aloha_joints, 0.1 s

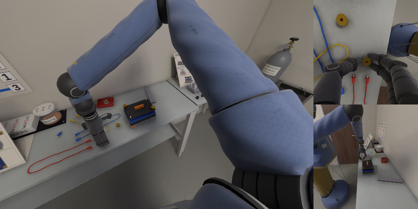R joints 115 7 -118 118 -57 11 11, 579 102 24, 0 1 -100, -99 -12 0, 21, tips 0 -21 177, 15 22 178, -15 22 178. Torso joints 619. Base. Camera 134 -36 592, 69 -29 -66, -39 -92 0
[2.013, 0.124, -2.055, 2.052, -0.999, 0.199, 0.191, 0.14, 0.000, -0.021, 0.177, 0.015, 0.022, 0.178, -0.015, 0.022, 0.178, 0.619, 0.000, 0.000, 0.000]

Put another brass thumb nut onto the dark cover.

[2.013, 0.123, -2.055, 2.052, -0.999, 0.200, 0.191, 0.07, 0.000, -0.015, 0.177, 0.015, 0.017, 0.178, -0.015, 0.018, 0.178, 0.619, 0.000, 0.000, 0.000]
